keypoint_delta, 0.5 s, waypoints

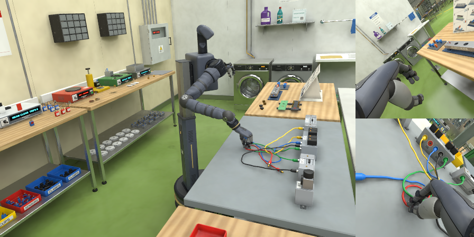R 361 762 1589, 0 100 0, 96 0 -29, 0, tips 15 40 126, 25 48 125, 6 53 127, -10 40 62, -21 40 55. L 478 535 2677, 27 94 23, -64 35 -68, 33, tips 15 -23 124, 23 -71 125, 6 -70 126, -10 -40 66, -21 -39 59. Base. Camera 778, -3 33 94, 100 8 0

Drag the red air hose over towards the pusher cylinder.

R497495513502499499502499500t504534485i494487494m498483490r500501495l500501497 L500500500503498502497501496t500500500i500500500m500500500r500500500l500500499
